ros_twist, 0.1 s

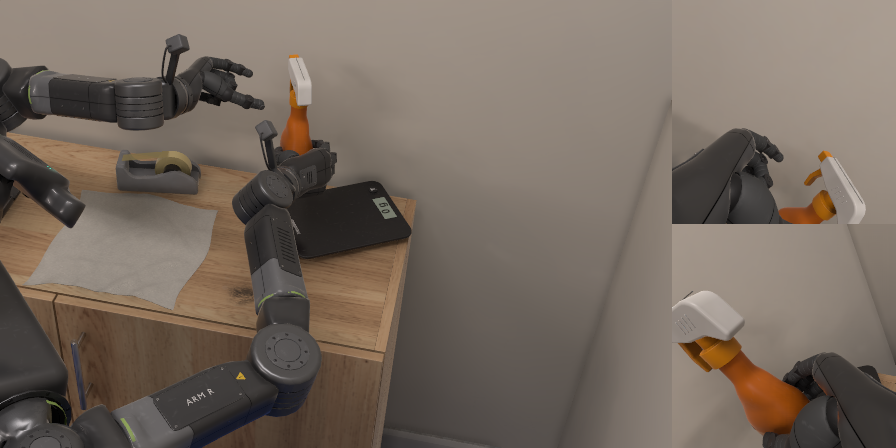R 696 215 972, 29 89 -36, 95 -31 0, 44, tips 15 18 124, 21 77 125, 3 78 125, -13 78 122, -28 73 109. L 629 259 1093, 87 -31 -37, -34 -94 -1, 53, tips 15 -1 125, 15 -93 125, 6 -44 74, -10 -40 66, -21 -39 60. Camera -88 -942 1990, 46 61 -64, 82 -56 6

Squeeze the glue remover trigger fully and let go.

right_twist: {linear: {x: 0.000, y: 0.000, z: 0.000}, angular: {x: 0.00, y: 0.00, z: 0.00}}
right_gripper: {position: 0.030}
right_thumb: {thumb_x: 0.000, thumb_y: 0.000, thumb_z: 0.000}
right_index: {index_x: 0.000, index_y: 0.000, index_z: 0.000}
right_middle: {middle_x: 0.000, middle_y: 0.000, middle_z: 0.000}
right_ring: {ring_x: 0.000, ring_y: 0.000, ring_z: 0.000}
right_little: {little_x: 0.000, little_y: 0.000, little_z: 0.000}
left_twist: {linear: {x: 0.000, y: 0.000, z: 0.000}, angular: {x: 0.00, y: 0.00, z: 0.00}}
left_gripper: {position: 0.053}
left_thumb: {thumb_x: 0.000, thumb_y: 0.000, thumb_z: 0.000}
left_index: {index_x: 0.000, index_y: 0.000, index_z: 0.000}
left_middle: {middle_x: 0.000, middle_y: 0.000, middle_z: 0.000}
left_ring: {ring_x: 0.000, ring_y: 0.000, ring_z: 0.000}
left_little: {little_x: 0.000, little_y: 0.000, little_z: 0.000}
